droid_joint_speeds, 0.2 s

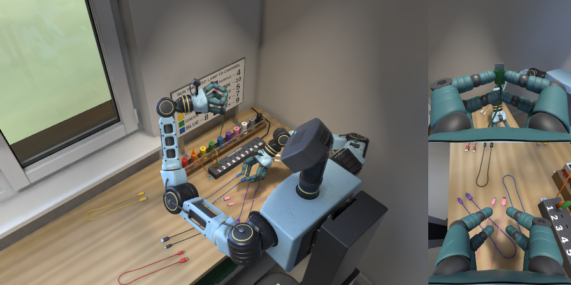R joints 23 62 -36 127 88 -59 55, 394 -103 115, 13 70 -71, 98 -18 0, 21, tips 18 -19 131, 19 18 131, -19 19 131, -19 -19 131. L joints 78 9 -25 72 127 -85 50, 445 -30 551, -41 -91 0, -91 41 0, 10, tips 19 13 108, 19 -13 108, -19 -6 109, -19 7 109. Torso joints 676. Base. Camera -286 624 1294, 56 -44 -70, -64 -77 -2

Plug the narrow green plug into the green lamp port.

[0.00, 0.00, 0.00, 0.00, 0.00, 0.00, 0.00, 0.81, 0.000, 0.000, 0.000, 0.000, 0.000, 0.000, 0.000, 0.000, 0.000, 0.000, 0.000, 0.000, -0.29, 0.30, 0.20, 0.41, 0.15, -0.15, 0.10, 1.00, 0.000, 0.000, 0.000, 0.000, 0.000, 0.000, 0.000, 0.000, 0.000, 0.000, 0.000, 0.000, 0.000, 0.000, 0.000, 0.00]
